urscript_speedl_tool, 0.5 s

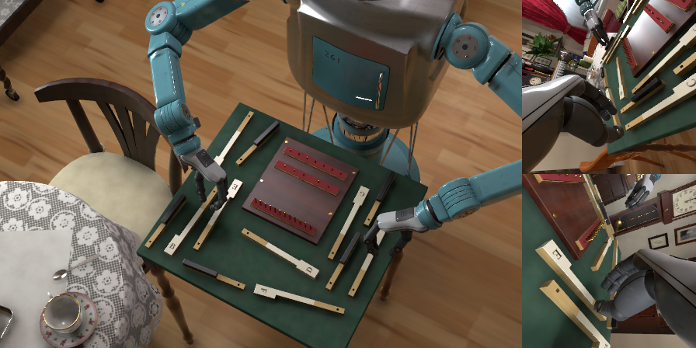R -188 1540 791, -12 88 -45, 83 -16 -53, 22, tips 15 28 124, 21 65 125, 4 65 125. L 211 1491 634, -19 91 -36, 97 12 -19, 21, tips 15 -29 124, 21 -65 125, 4 -65 125. Base. Camera 2406, -4 87 49, 100 4 0

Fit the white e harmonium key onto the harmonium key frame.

speedl(in_tool([0.006, 0.013, 0.013, 0.05, 0.04, -0.20]), a=5) # right
rq_move(196) # right
set_thumb([0.000, 0.000, 0.000]) # right
set_index([0.000, 0.000, 0.000]) # right
set_middle([0.000, 0.000, 0.000]) # right
speedl(in_tool([0.000, -0.001, 0.000, 0.00, 0.00, 0.00]), a=5) # left
rq_move(197) # left
set_thumb([0.000, 0.000, 0.000]) # left
set_index([0.000, 0.000, 0.000]) # left
set_middle([0.000, 0.000, 0.000]) # left
set_base([0.000, 0.000, 0.000])
